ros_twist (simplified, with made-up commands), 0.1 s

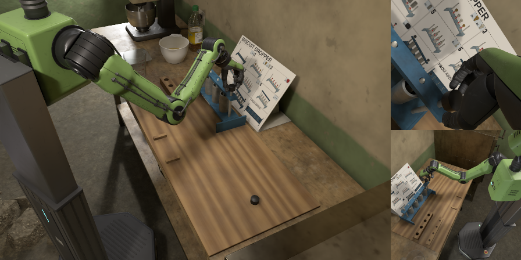R 602 -315 226, -10 -18 -98, 97 -23 -6, 38, tips 15 20 124, 24 73 125, 6 74 125, -10 40 66. Base. Camera -378 -855 969, 60 45 -66, 60 -80 0

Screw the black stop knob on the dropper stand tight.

twist: {linear: {x: 0.000, y: 0.000, z: 0.000}, angular: {x: -1.18, y: 0.03, z: 1.80}}
gripper: {position: 0.031}
thumb: {thumb_x: -0.001, thumb_y: 0.021, thumb_z: 0.000}
index: {index_x: -0.010, index_y: -0.029, index_z: 0.002}
middle: {middle_x: 0.000, middle_y: -0.024, middle_z: 0.000}
ring: {ring_x: 0.000, ring_y: 0.000, ring_z: 0.000}
cmd_vel: {linear: {x: 0.000, y: 0.000}, angular: {z: 0.00}}
